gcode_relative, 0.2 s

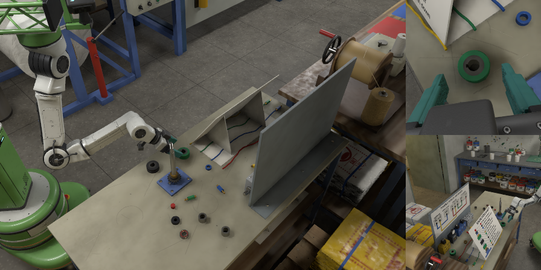R 763 -66 64, 65 16 -74, 24 -97 0, 77. Base. Camera 792 -1134 1231, 6 70 -72, 100 -8 0

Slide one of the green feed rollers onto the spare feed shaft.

G91 G1 X5.4 Y1.5 Z-6.2
